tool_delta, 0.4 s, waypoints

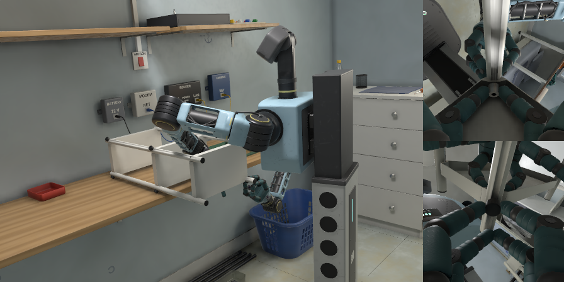R 116 547 1512, -45 -69 -57, -64 69 -34, 12, tips 18 -15 130, 19 14 131, -19 6 128, -19 -6 128. L 66 512 1518, 75 63 20, 48 -73 49, 112, tips 19 92 115, 19 -92 115, -19 -12 132, -19 13 133. Base. Camera 1346, -2 23 97, 100 8 0

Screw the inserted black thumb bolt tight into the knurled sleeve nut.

R500500499500500499511t500494500i500506500m500506500r500494500 L500500500500500500500t500500500i500501501m500506498r500493497 B500500500
